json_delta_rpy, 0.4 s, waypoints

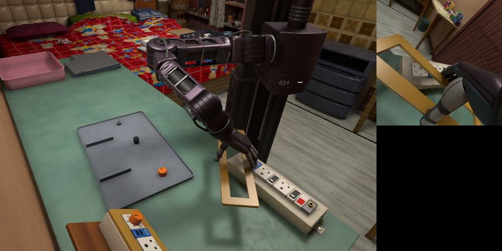R 375 -278 97, 1 1 -100, 19 98 1, 81, tips 12 -11 103, 17 89 104, 4 89 106, -10 88 102, -23 84 88. Base. Camera 845 -505 568, -80 15 -58, 15 99 4

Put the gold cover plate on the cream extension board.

{"arm": {"position": {"x": 32.3, "y": 81.1, "z": 0.0}, "rotation": {"roll": 0.0, "pitch": 0.2, "yaw": 31.2}, "grip": 0.91, "thumb": {"thumb_x": -0.8, "thumb_y": 14.0, "thumb_z": 3.1}, "index": {"index_x": 0.5, "index_y": -6.9, "index_z": 2.1}, "middle": {"middle_x": 0.0, "middle_y": -3.3, "middle_z": 0.5}, "ring": {"ring_x": -0.1, "ring_y": -3.3, "ring_z": -0.2}, "little": {"little_x": 0.1, "little_y": 0.6, "little_z": 0.0}}}
